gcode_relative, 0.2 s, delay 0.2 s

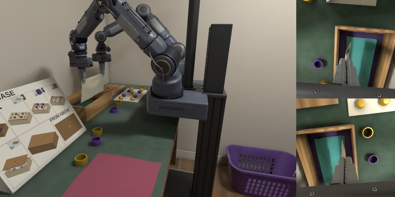R 530 -99 221, 0 1 -100, -100 0 0, 2. L 530 125 222, -1 0 -100, 100 0 -1, 2. Base. Camera -69 1032 464, 23 -92 -32, -97 -25 2

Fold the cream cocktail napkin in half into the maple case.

T1 G91 G1 X-1.1 Y1.4 Z0.7 A-0.1 B-0.1 C0.0 S0.5
T2 G91 G1 X-1.1 Y1.4 Z0.4 A-0.1 B-0.1 C0.0 S0.0
M100 (base) -0.4 0.2 0.0
